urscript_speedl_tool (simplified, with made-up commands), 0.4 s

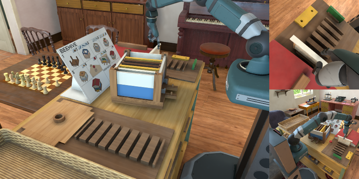R 82 453 1346, -53 80 28, 71 60 -37, 0, tips 26 79 95, 26 138 102, 5 40 64. Base. Camera 611, 0 53 85, 100 0 0

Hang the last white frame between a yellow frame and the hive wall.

speedl(in_tool([0.000, 0.059, 0.076, 0.00, 0.00, 0.00]), a=5)
rq_move(255)
set_thumb([0.000, 0.000, 0.000])
set_index([0.000, 0.000, 0.000])
set_middle([0.000, 0.000, 0.000])
set_base([0.000, 0.000, 0.000])
